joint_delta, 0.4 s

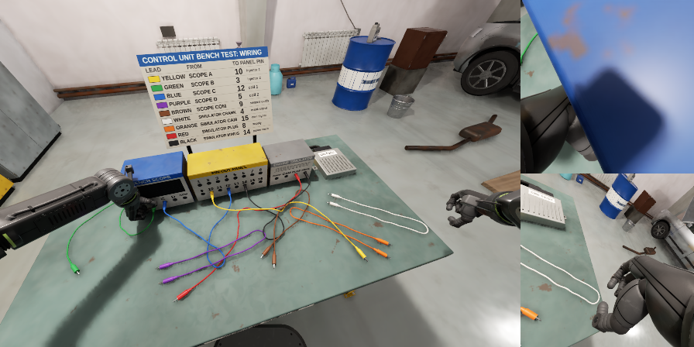R joints 111 110 -111 124 58 -65 51, 383 -488 187, 2 5 -100, 87 -50 0, 13, tips 14 21 90, 14 58 92, 6 36 62, -8 34 55, -18 33 50. L joints 58 70 -77 96 68 -69 143, 499 384 42, 36 -48 -80, 24 -78 57, 5, tips 12 -27 89, 15 -51 92, 5 -38 53, -9 -36 47, -18 -35 43. Torso joints 732. Base. Head 0 46. Camera 133 0 604, 69 0 -72, 0 -100 0

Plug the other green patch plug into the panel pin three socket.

Rt500500500i500500500m500500499r500500499l500500499 L516635529634613452307508t501506501i499494500m500501508r500502506l501502505 B500500500
